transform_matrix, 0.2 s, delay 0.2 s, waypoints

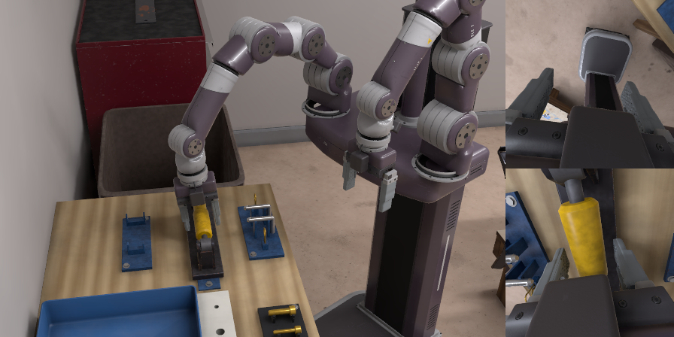R 507 -141 46, -10 6 -99, 86 -49 -11, 62. L 281 164 191, 0 0 -100, 0 -100 0, 94. Camera 1202 918 997, -53 -66 -54, -78 63 0
right matrix: 0.495 0.864 -0.095 0.507 0.869 -0.491 0.061 -0.141 0.006 -0.113 -0.994 0.046; gripper: 0.062
left matrix: 1.000 0.000 -0.002 0.281 0.000 -1.000 0.001 0.164 -0.002 -0.001 -1.000 0.191; gripper: 0.094

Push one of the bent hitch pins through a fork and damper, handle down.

right matrix: 0.495 0.863 -0.097 0.507 0.869 -0.492 0.059 -0.141 0.003 -0.114 -0.993 0.067
left matrix: 1.000 0.000 -0.001 0.281 0.000 -1.000 0.001 0.163 -0.001 -0.001 -1.000 0.191
